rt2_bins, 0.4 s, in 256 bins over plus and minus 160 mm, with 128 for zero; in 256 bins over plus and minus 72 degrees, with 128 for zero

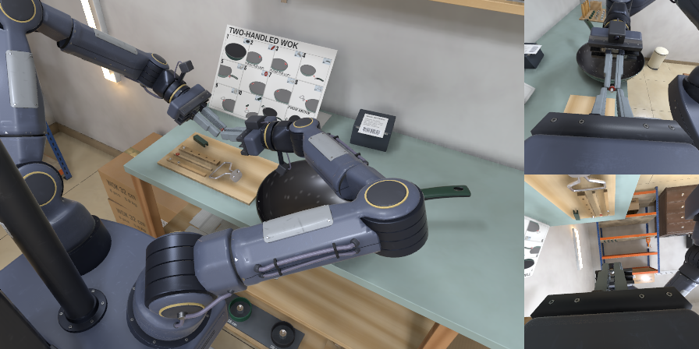R 450 -27 202, 1 95 -30, -100 1 0, 8. L 450 3 206, 0 -87 -49, -100 0 0, 18. Base. Camera -159 -480 746, 64 37 -67, 50 -86 0

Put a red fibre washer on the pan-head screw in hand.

0 128 128 128 128 128 128 240 128 142 131 128 128 128 214 128 128 128
